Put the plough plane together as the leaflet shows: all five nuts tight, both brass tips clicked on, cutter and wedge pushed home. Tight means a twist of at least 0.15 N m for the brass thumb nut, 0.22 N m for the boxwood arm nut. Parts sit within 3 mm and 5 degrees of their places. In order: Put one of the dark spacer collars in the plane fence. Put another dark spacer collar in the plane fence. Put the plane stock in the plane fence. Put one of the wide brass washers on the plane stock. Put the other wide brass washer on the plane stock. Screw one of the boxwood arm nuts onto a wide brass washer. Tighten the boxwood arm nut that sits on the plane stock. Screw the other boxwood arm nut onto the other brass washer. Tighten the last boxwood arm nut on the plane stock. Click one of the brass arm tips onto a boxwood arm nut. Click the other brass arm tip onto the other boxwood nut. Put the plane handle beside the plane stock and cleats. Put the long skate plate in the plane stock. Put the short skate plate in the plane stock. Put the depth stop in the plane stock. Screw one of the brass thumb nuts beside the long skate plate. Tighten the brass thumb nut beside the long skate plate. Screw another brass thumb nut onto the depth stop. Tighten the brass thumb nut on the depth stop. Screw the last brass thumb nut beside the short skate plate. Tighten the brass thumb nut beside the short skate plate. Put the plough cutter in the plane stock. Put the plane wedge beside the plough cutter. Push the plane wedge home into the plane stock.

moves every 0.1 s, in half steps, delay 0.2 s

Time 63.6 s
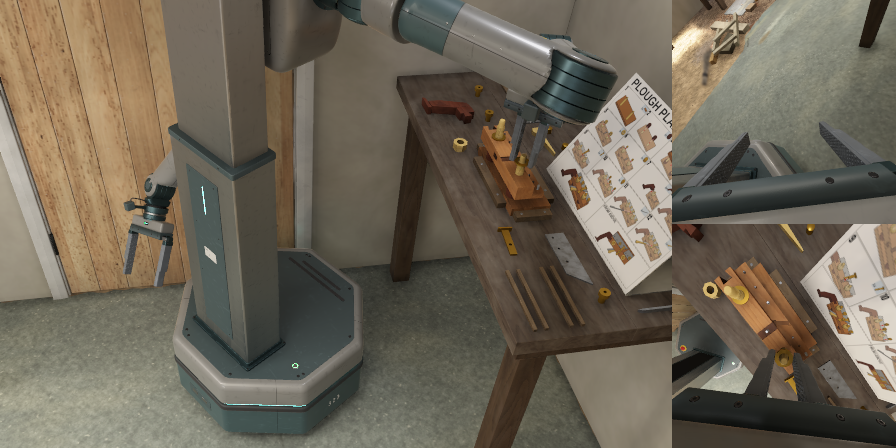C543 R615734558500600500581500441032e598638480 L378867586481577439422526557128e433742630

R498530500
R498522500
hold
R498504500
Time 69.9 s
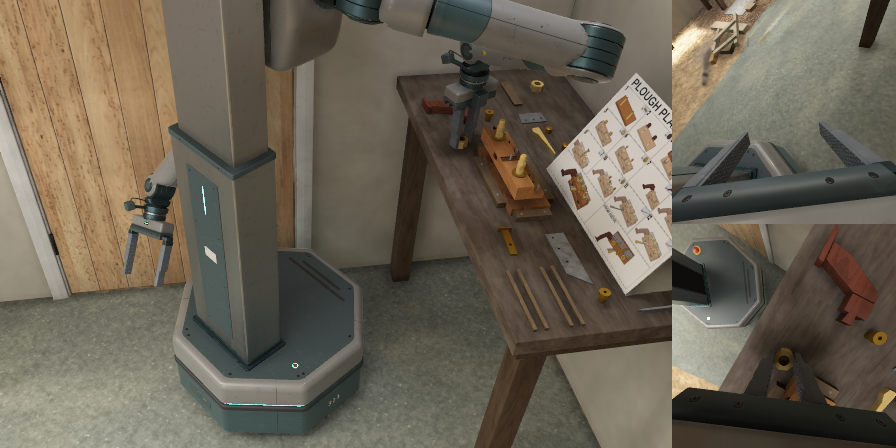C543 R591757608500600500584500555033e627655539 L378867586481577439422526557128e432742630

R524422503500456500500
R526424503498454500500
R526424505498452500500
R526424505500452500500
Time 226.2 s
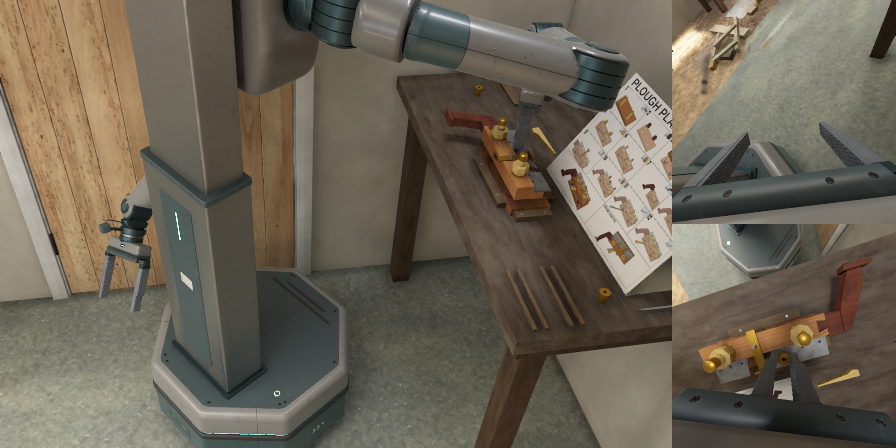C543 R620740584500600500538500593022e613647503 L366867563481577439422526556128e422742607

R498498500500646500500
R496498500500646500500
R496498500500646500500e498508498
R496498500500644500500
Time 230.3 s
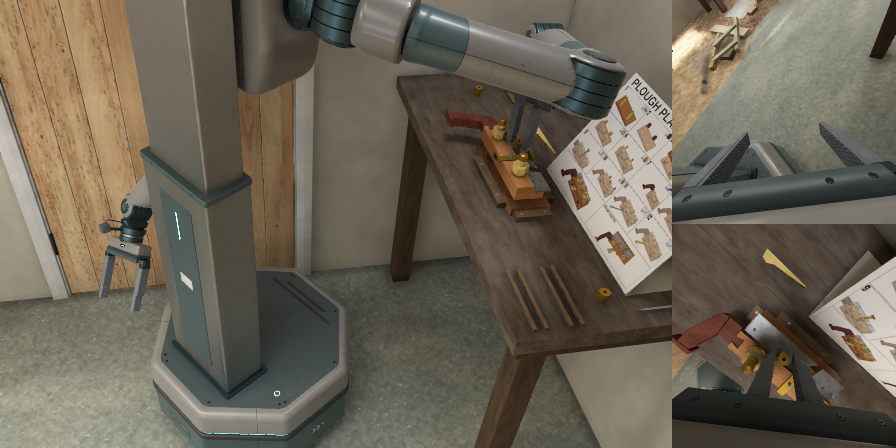C543 R620740584500600500574500433029e613651502 L366867563481577439422526557128e421742607

R498496500500354500500
R498496500500356500500e502490502
R498498500500356500500
R498498500500356500500
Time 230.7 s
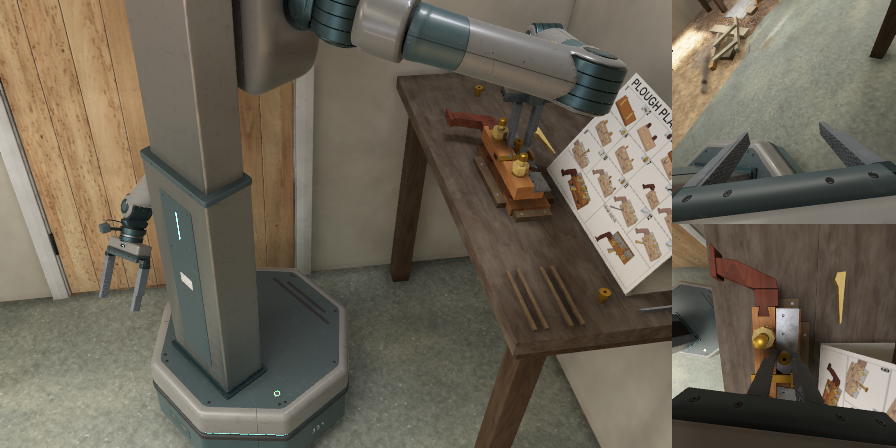C543 R620740584500600500599500511029e613649503 L366867563481577439422526557128e421742607

R498498500500354500500e502492504
R498498500500354500500
R498498500500354500500
R498496500500362500500e502490504
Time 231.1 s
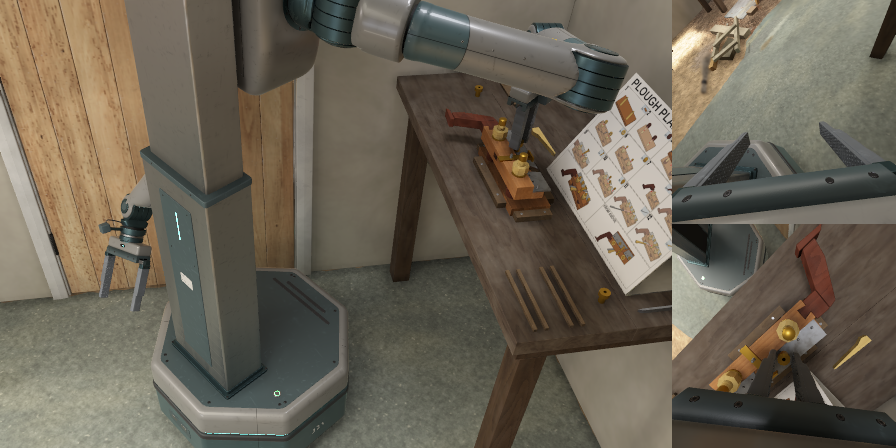C543 R620740584500600500559500581029e613648503 L366867563481577439422526557128e421742607

R498496500500372500500
R498496500500400500500
R496498500500440500500
hold
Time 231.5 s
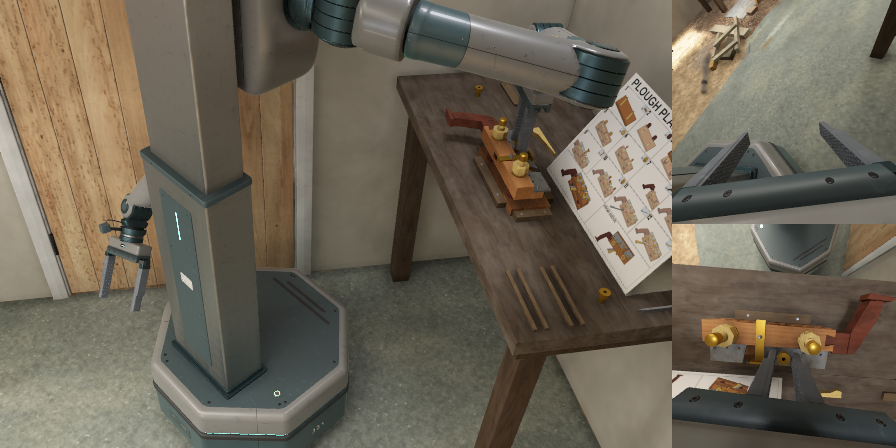C543 R620740584500600500482500598029e614646503 L367867563481577439422526556128e421742607

hold
hold
hold
R498498500500500500471
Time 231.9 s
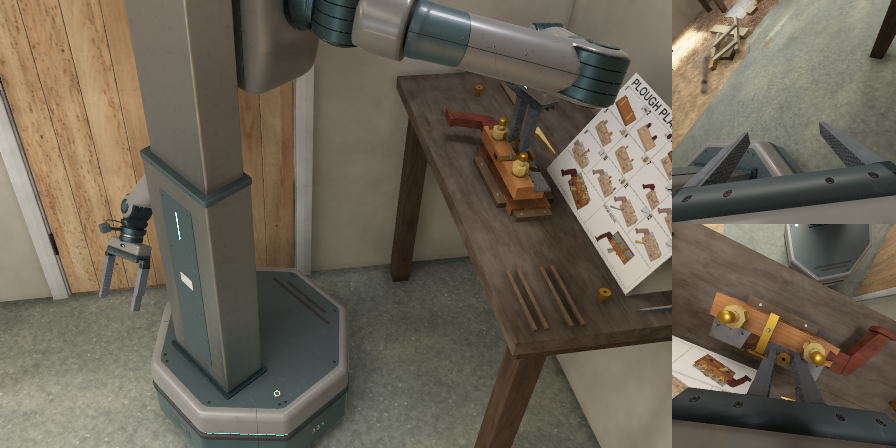C543 R620740584500600500457500590029e614646503 L366867563481577439422526557128e421742607

hold
hold
R498498500
R498498500500526500500
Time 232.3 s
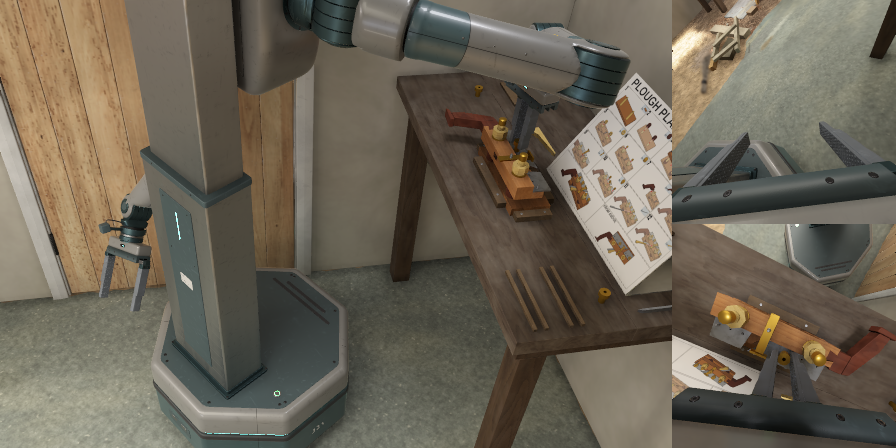C543 R620740584500600500457500590021e614646503 L366867563481577439422526557128e421742607

R498498500500570500500
R498498500500610500500e500502500
R498498500500632500500
R498498500500642500500
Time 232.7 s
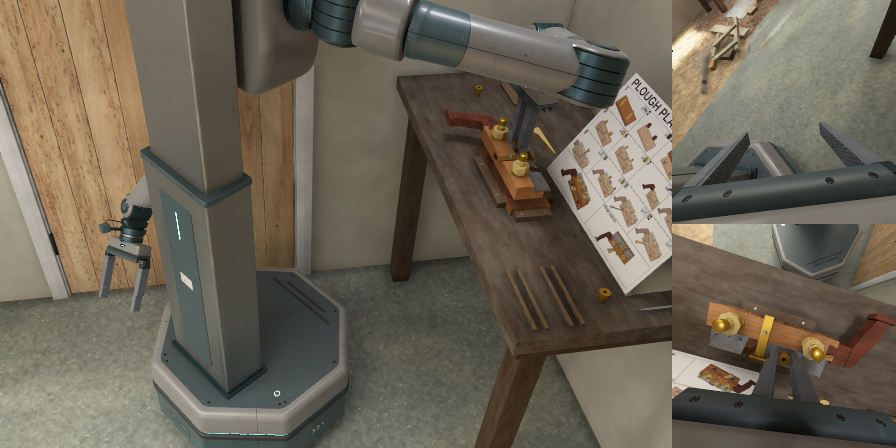C543 R620740584500600500478500598021e614646503 L366867563481577439422526557128e421742607

R498498500500644500500
R498498500500646500500
R498498500498644500500e500504502
R498498500498644500500
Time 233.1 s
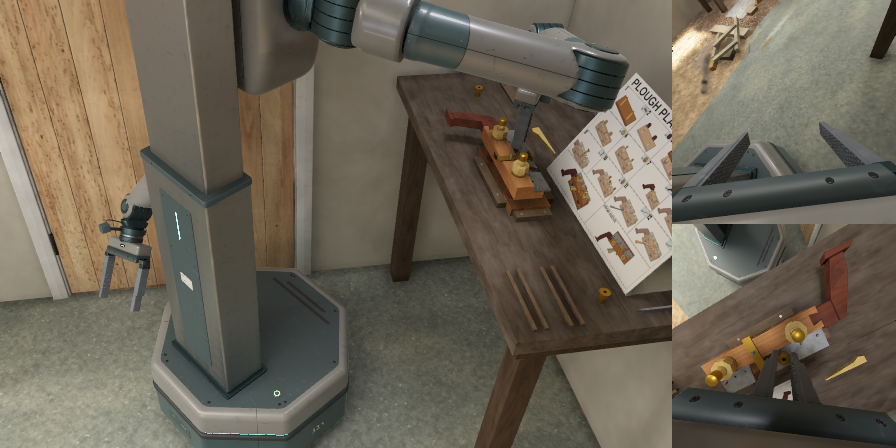C543 R620740584500600500555500583021e613647503 L366867563481577439422526556128e422742607

R498498500498644500500
R498498500500646500500
R498498500500646500500
R498498500500646500500e498508496
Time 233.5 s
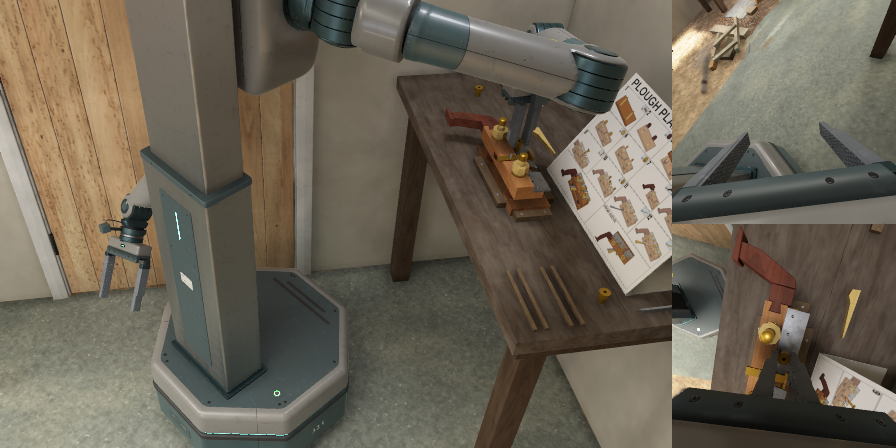C543 R620740584500600500599500515021e613649503 L366867563481577439422526557128e421742607

R496498500500646500500
R496498500500646500500
R496498500500644500500e500502500
R496498500500644500500
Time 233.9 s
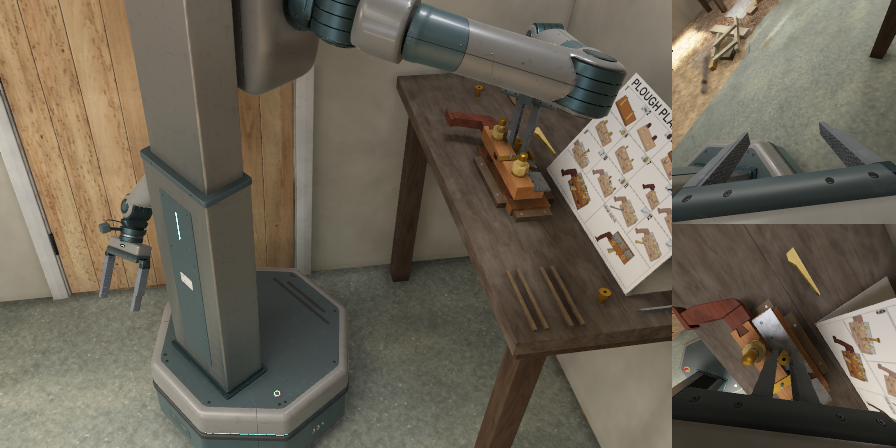C543 R620740584500600500577500436021e613650502 L366867563481577439422526557128e421742607

R496498500500644500500
R496498500500646500500
R496498500500646500500
R496498500500646500500e498508500
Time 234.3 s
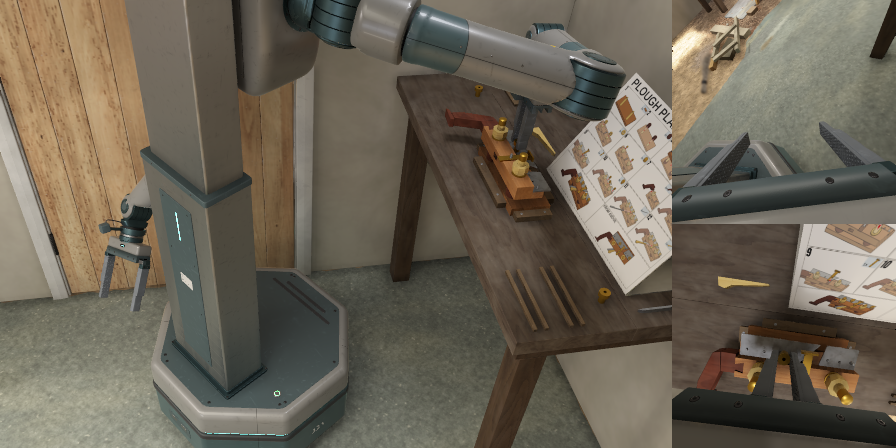C543 R620740584500600500505500400021e613651502 L366867563481577439422526556128e422742607

R496498500500644500500
R496498500500638500500
R498498500500626500500
R498498500500598500500
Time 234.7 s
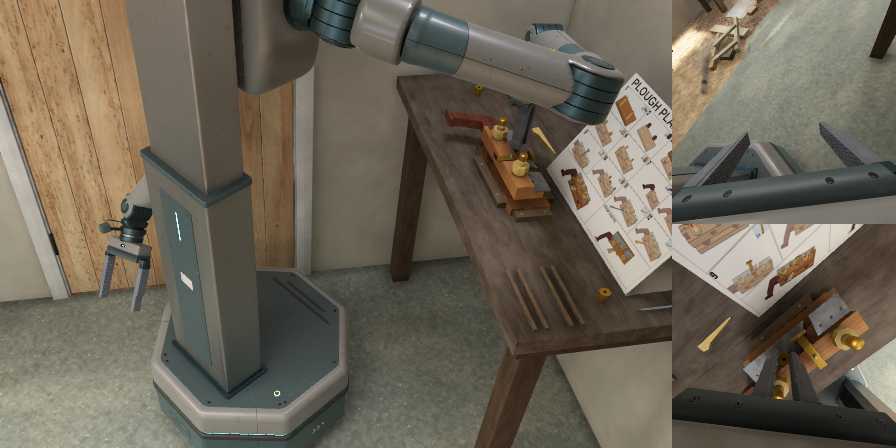C543 R620740584500600500429501430021e612653501 L367867563481577439422526557128e421742607

R498498500500558500500
hold
hold
hold
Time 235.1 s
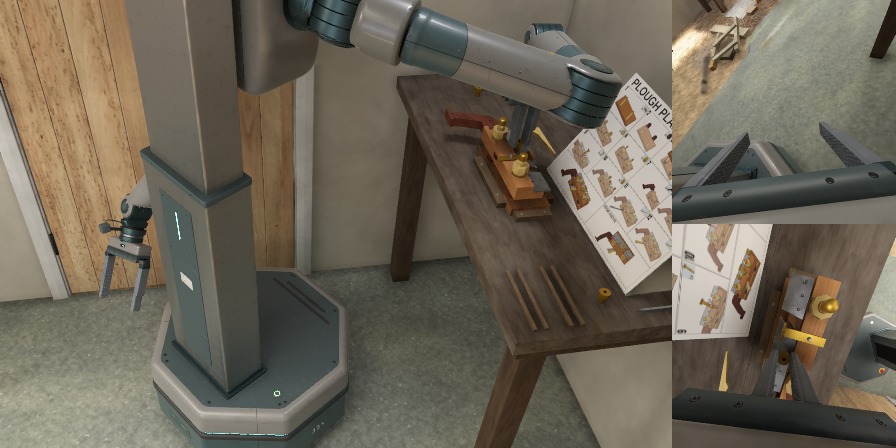C543 R620740584500600500403500474021e612654501 L366867563481577439422526557128e421742607

hold
R498498500500500500510
R496498500500500500508
hold
hold
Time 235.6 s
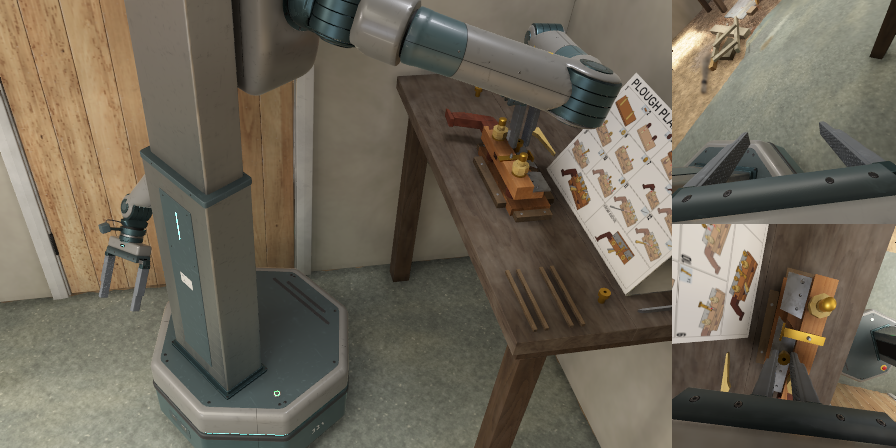C543 R620740584500600500403500475026e612654501 L366867563481577439422526557128e421742607

R498498500500492500500
R498498500500454500500e502492502
R498498500500410500500
R498496500500376500500
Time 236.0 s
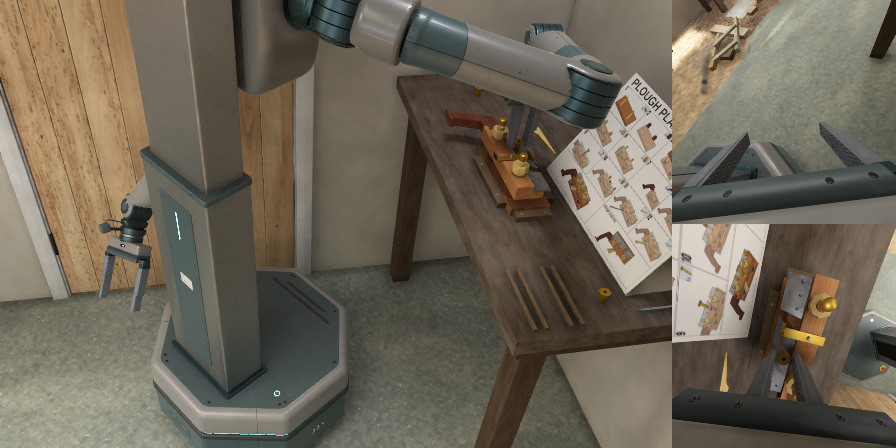C543 R620741584500600500404500473029e612654501 L366867563481577439422526557128e421742607

R498496500500362500500
R498496500500356500500e504486506
R498498500500356498500
R498498500500356498500
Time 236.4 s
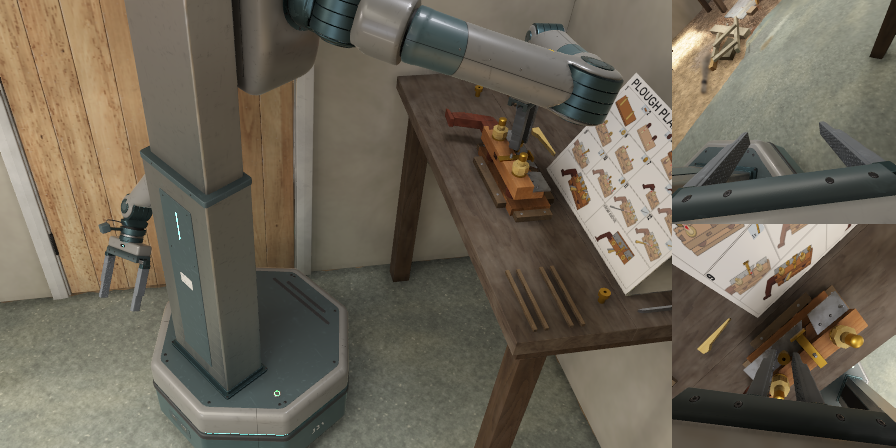C543 R620740584500600500443500418029e612653501 L366867563481577439422526557128e421742607

R498498500500356500500
R498498500500354500500
R498496500500354500500e502490502
R496496500500354500500
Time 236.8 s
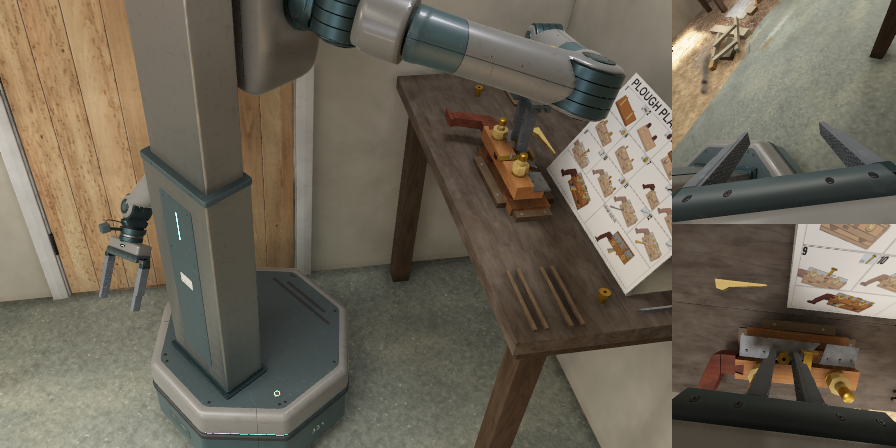C543 R620741584500600500522500402029e613651502 L366867563481577439422526556128e421742607

R496496500500356500500
R496498500500356500500
R498498500500356500500e502490502
R498498500500354500500
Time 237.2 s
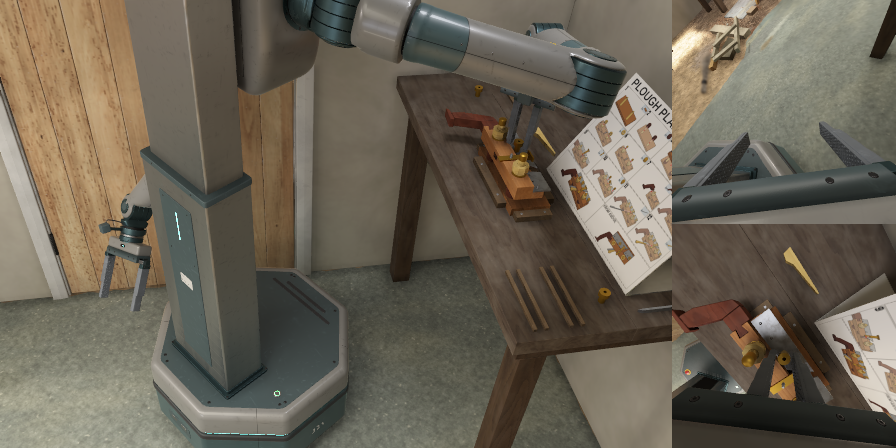C543 R620740584500600500587500451029e613650502 L366867563481577439422526557128e421742607

R498498500500354500500
R496498500500354500500
R498498500500356500500e502492504
R498496500500356500500
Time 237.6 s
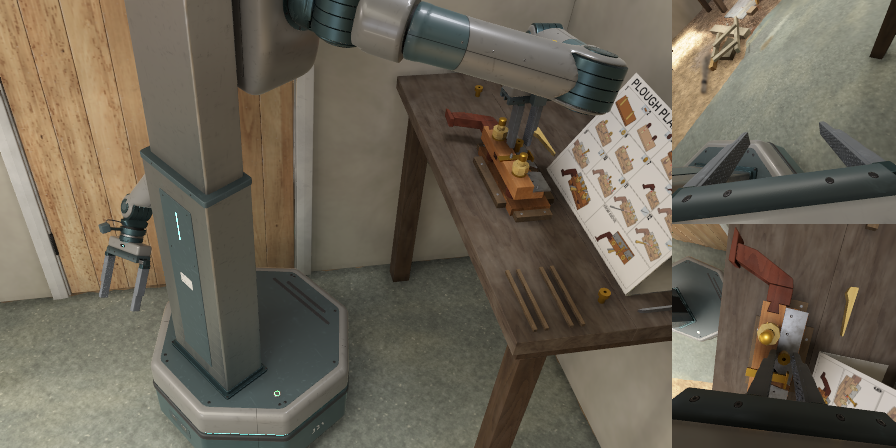C543 R620740584500600500595500532029e613649503 L366867563481577439422526557128e421742607

R498496500500356500500
R498498500500354500500
R498498500500358500500e502492504
R498498500500372500500
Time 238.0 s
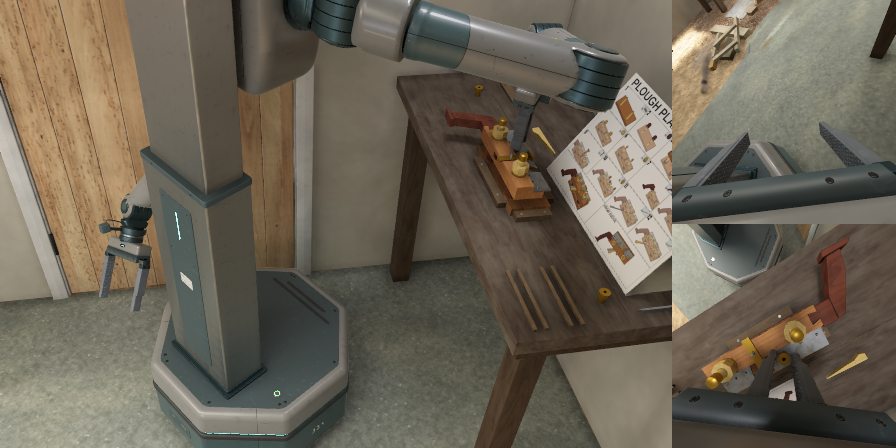C543 R620740584500600500540500592029e613648503 L366867563481577439422526557128e421742607

R498498500500396500500
R496498500500432500500
hold
hold
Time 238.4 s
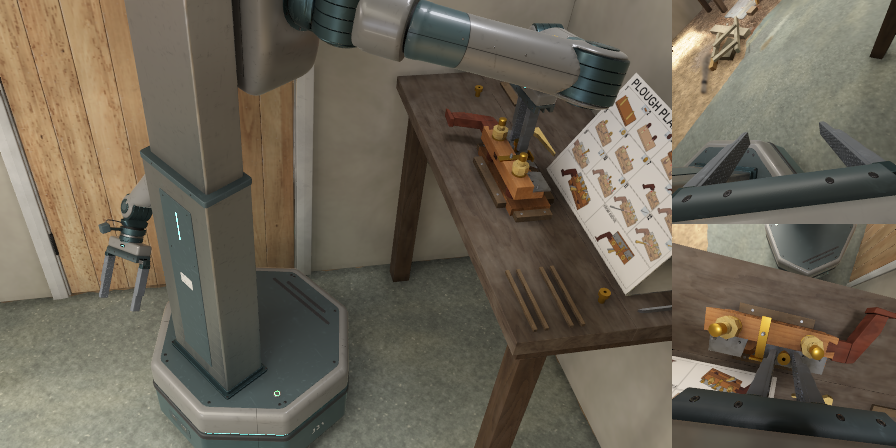C543 R620741584500600500471500596029e614647503 L366867563481577439422526557128e421742607

hold
hold
R498496500500500500471
hold
hold
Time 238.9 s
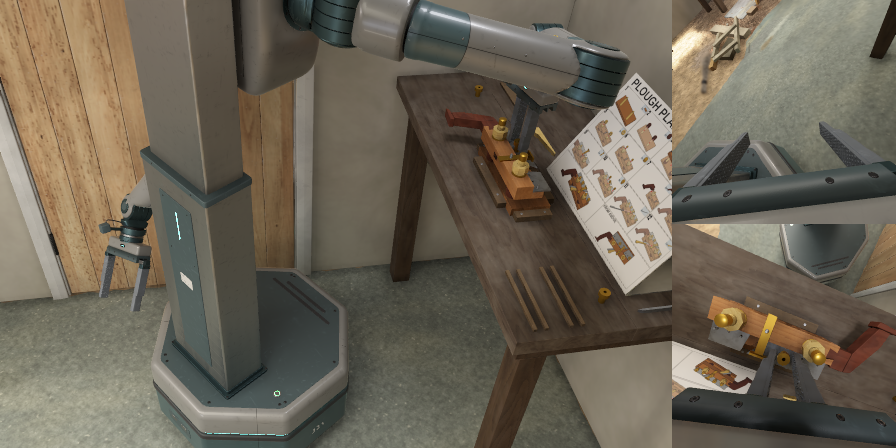C543 R620741584500600500462500593029e614646503 L366867563481577439422526557128e421742607

hold
R498498500500508498500
R498498500500546500500
R498498500500590500500e500502502
R498498500498624500500
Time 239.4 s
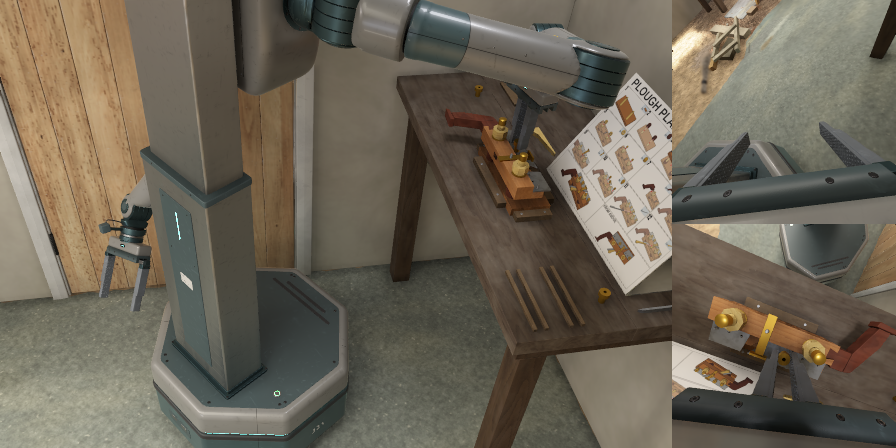C543 R620740584500600500463500593020e614647503 L366867563481577439422526557128e421742607

R498498500498638500500
R498498500498644500500
R498498500500646500500e500502500
R498498500500646500500
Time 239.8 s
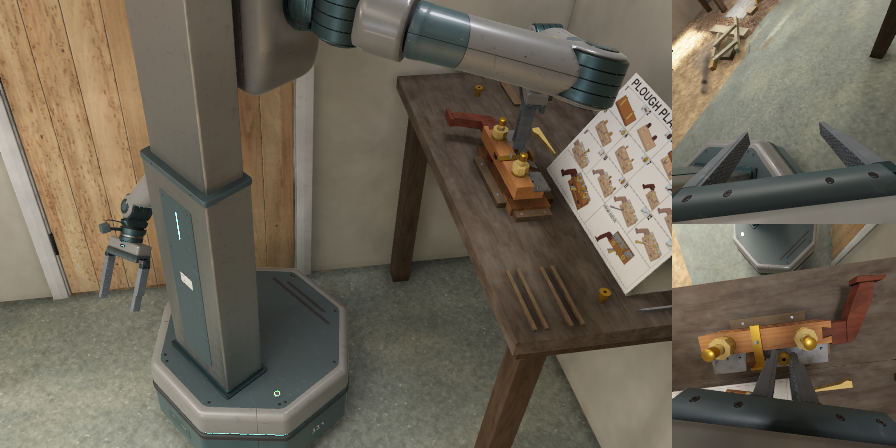C543 R620741584500600500522500598020e614647503 L366867563481577439422526557128e421742607

R498498500500644500500
R498498498500644500500
R498498498500644500500
R498498498500646500500
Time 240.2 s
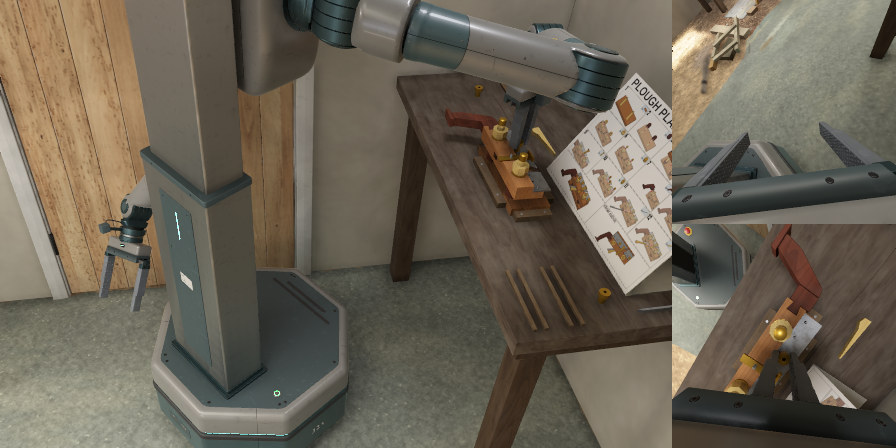C543 R620741584500600500587500549020e613648503 L366867563481577439422526556128e422742607

R498498498500646500500e498504498
R496498500500646500500
R496498500500646500500
R496498500500644500500
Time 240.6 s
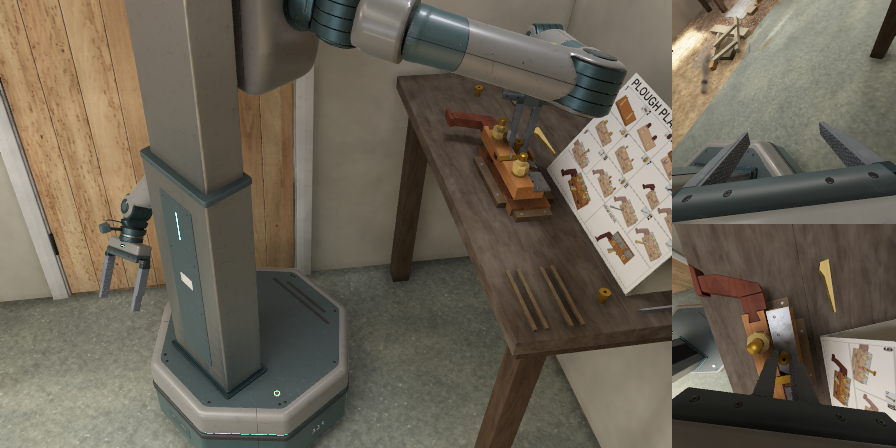C543 R620741584500600500595500469020e613650502 L367867563481577439422526556128e422742607

R496498500500644500500
R496498500500644500500e500504500
R496498500500646500500
R496498500500646500500
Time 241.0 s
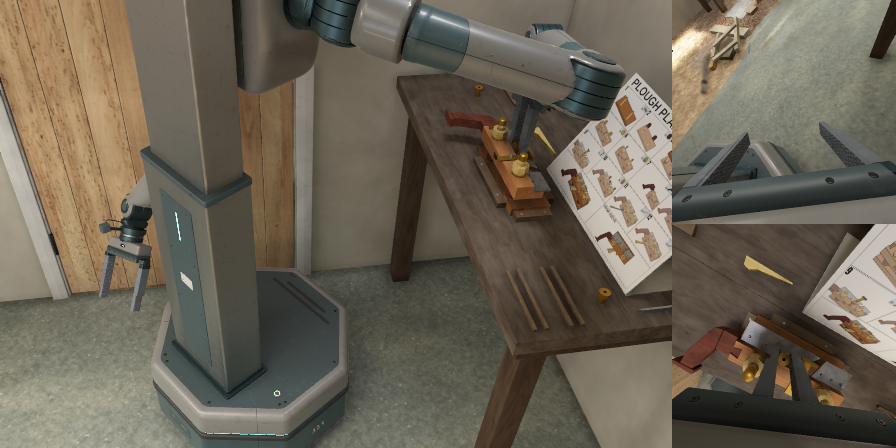C543 R620741584500600500540500409020e613651502 L366867563481577439422525557128e421741607

R496498500500646500500
R496498500500644500500
R496498500500642500500e498508496
R496498500500628500500
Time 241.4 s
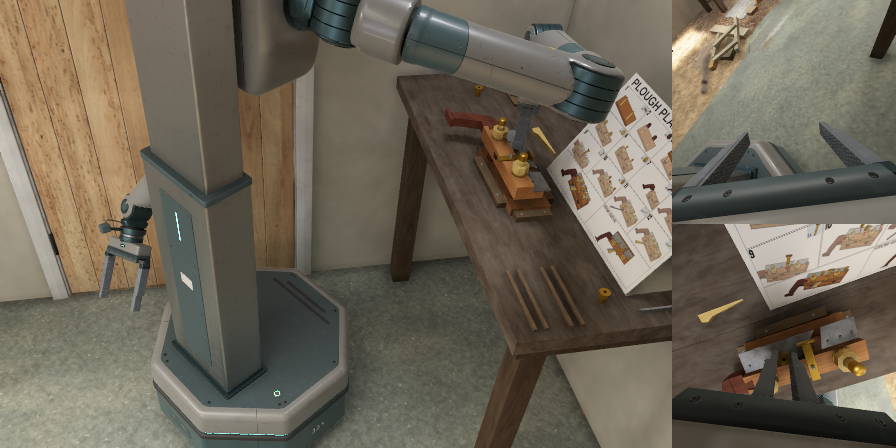C543 R620741584500600500459500409020e612652502 L366867563481577439422526557128e421742607

R496498500500608500500
R496498500500570500500
hold
hold
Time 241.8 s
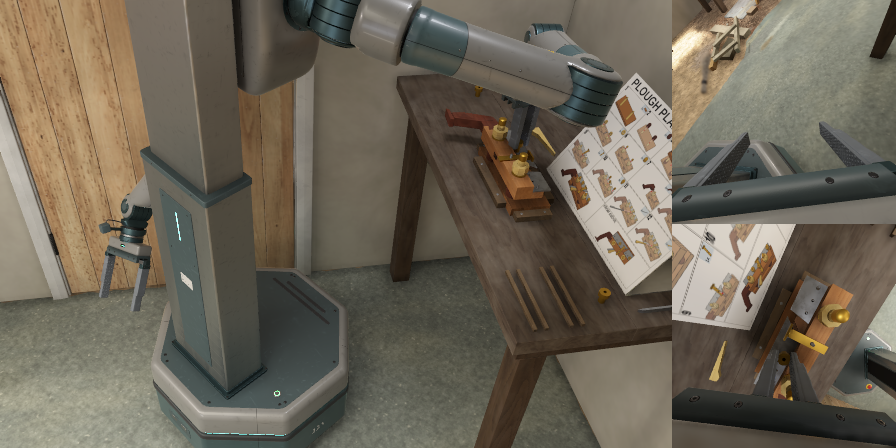C543 R620741584500600500408500462020e612654502 L366867563481577439422526557128e421742607

hold
hold
hold
R498498500500500500510
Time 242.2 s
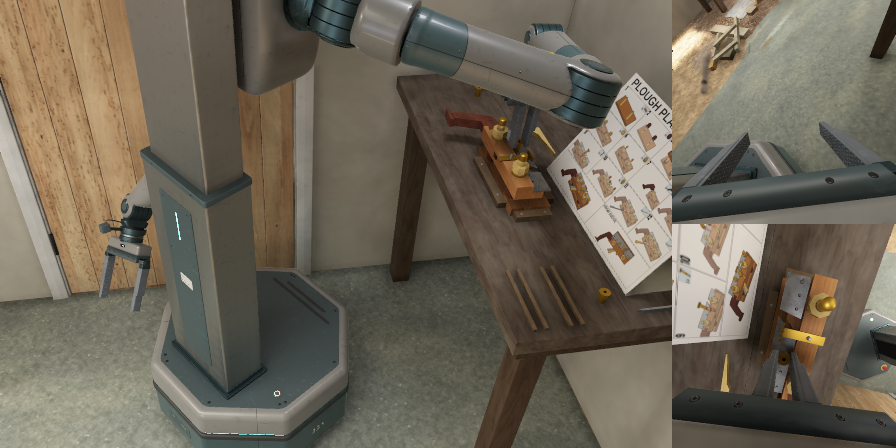C543 R620741584500600500403500476020e612654502 L366867563481577439422526557128e421742607

R498498500500500500509
hold
R498496500
R498496500500476500500
R498496500500432500500e502490500
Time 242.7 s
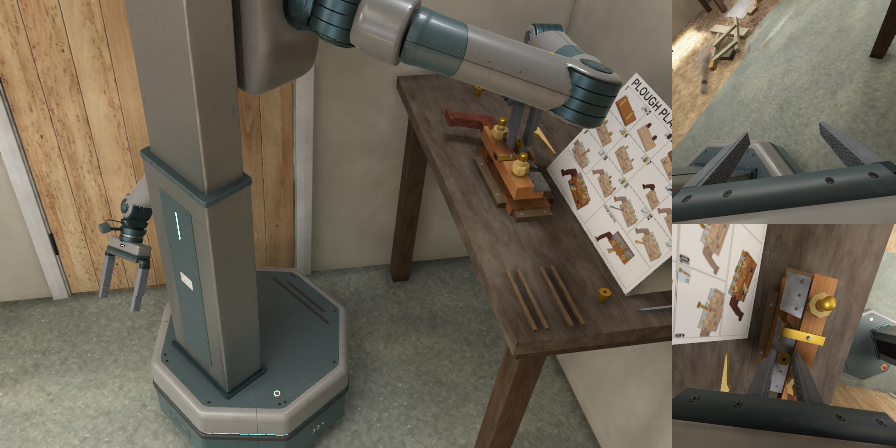C543 R620741584500600500403500476029e612654502 L366867563481577439422526556128e421742607

R498498500500390500500
R498498500500366500500
R498498500502358500500
R498498500502356500500e502488500
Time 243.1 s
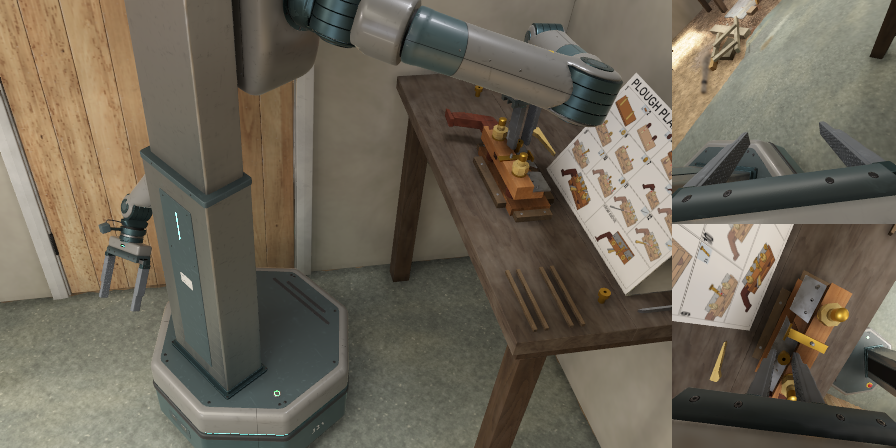C543 R620741584500600500415500448029e612653502 L367867563481577439422526556128e421742607

R498498500500356500500
R496496500500356500500
R496496500500354500500
R496498500500354500500
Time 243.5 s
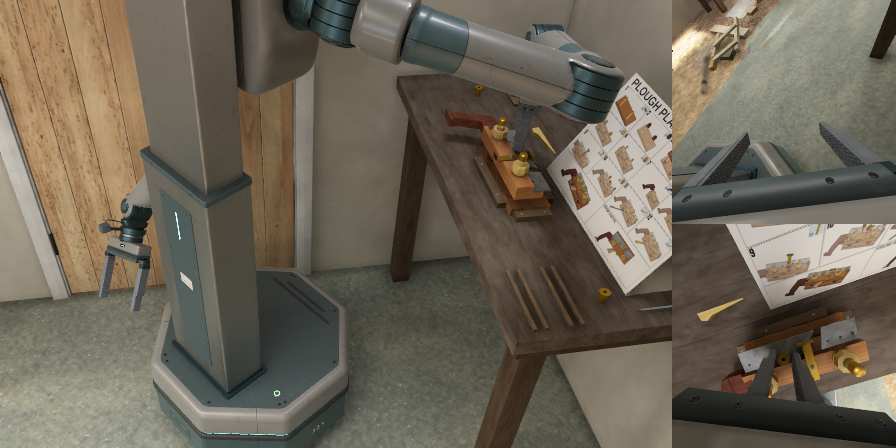C543 R620741584500600500480500402029e612652502 L366867563481577439422526557128e421742607

R498498500500354500500e502490500
R498498500502356500500
R498496500502356500500
R498496500500356500500e502490500
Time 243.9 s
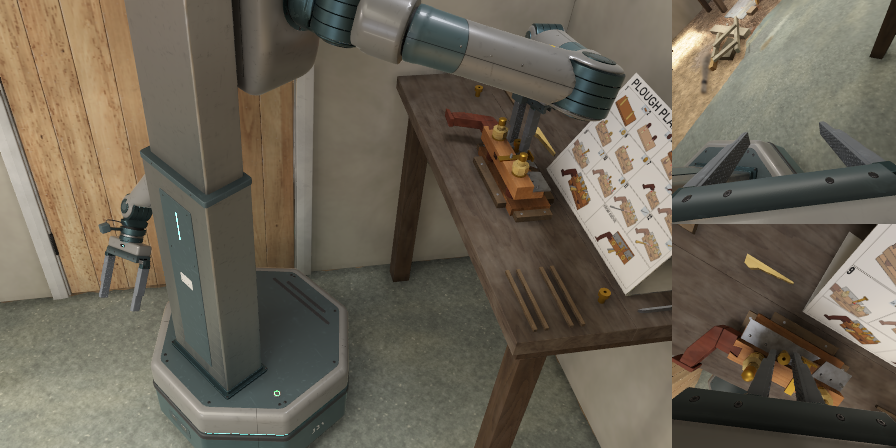C543 R620741584500600500559500420029e613651502 L366867563481577439422526556128e421742607

R496498500500354500500
R498498500500354500500
R498498500500354500500e502492504
R498498500500356500500
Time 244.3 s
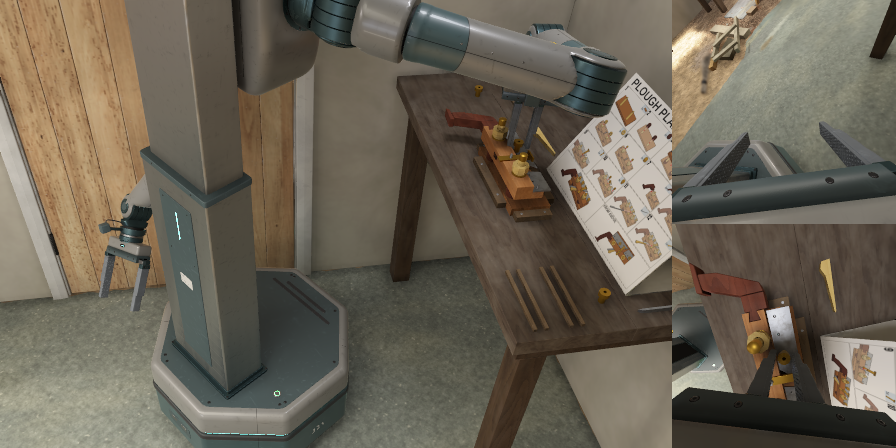C543 R620741584500600500599500490029e613649503 L366867563481577439422526557128e421742607

R498498500500356500500
R498496500500356500500e502490502
R498496500500354500500
R498496500500354500500
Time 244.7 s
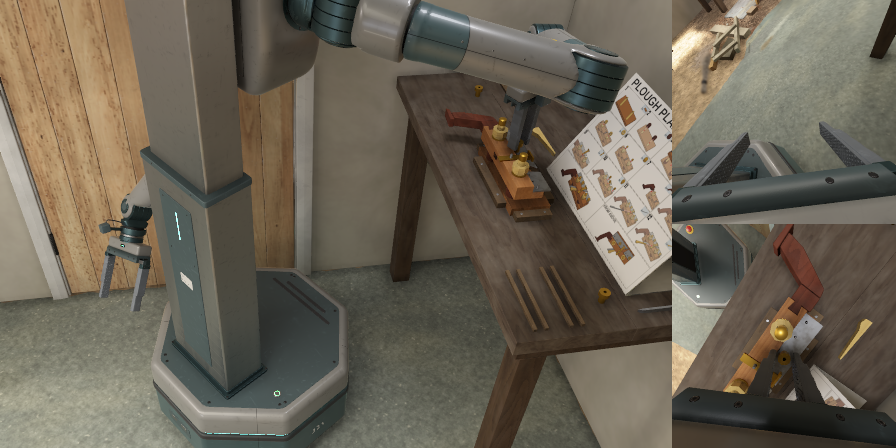C543 R620741584500600500574500567029e613648503 L366867563481577439422526556128e421742607

R496498500500354500500e502492502
R498498500500356500500
R498498500500356500500
R498498500500356500500e502490504
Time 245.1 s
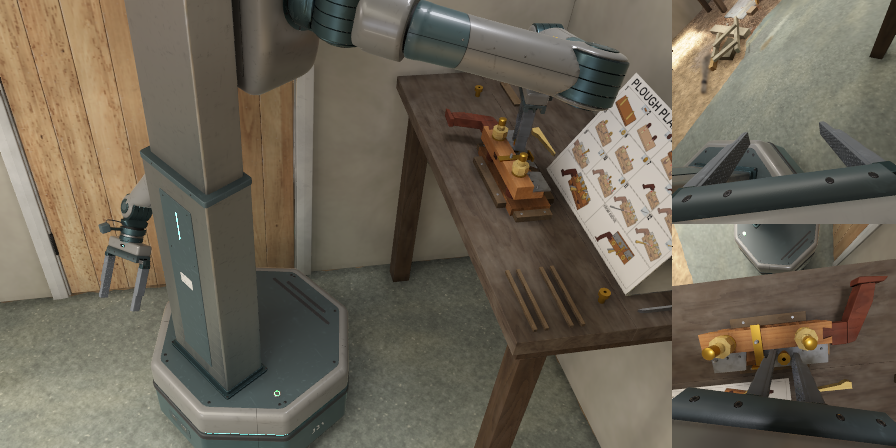C543 R620741584500600500499500600029e614647503 L366867563481577439422526557128e421742607

R496498500500376500500
R496496500500414500500
R496496500500454500500
R498498500500480500500
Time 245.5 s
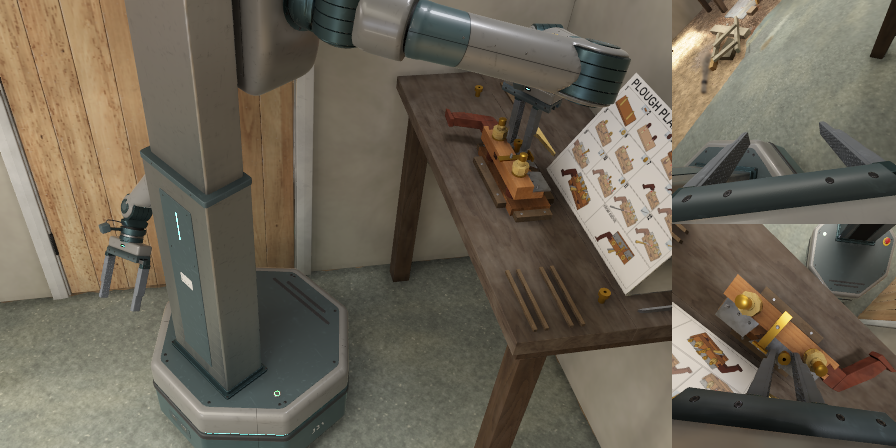C543 R620741584500600500427500569029e614646504 L367867563481577439422526556128e421742607

hold
hold
hold
R498498500500500498471
